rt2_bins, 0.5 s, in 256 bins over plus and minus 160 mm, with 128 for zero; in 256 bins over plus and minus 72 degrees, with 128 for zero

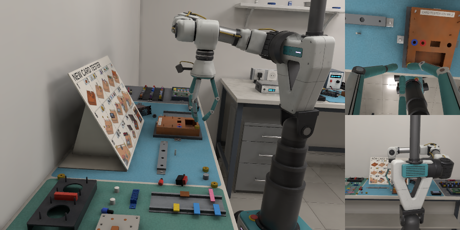R 439 48 87, 0 0 -100, -61 -79 0, 25, tips 0 -19 199, 17 9 200, -17 9 200. Base. Camera 739 961 398, -21 -93 -31, -98 20 6

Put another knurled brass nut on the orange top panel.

0 143 218 122 128 129 185 218 128 128 128 128 128 128 128 128 128 128 128 128
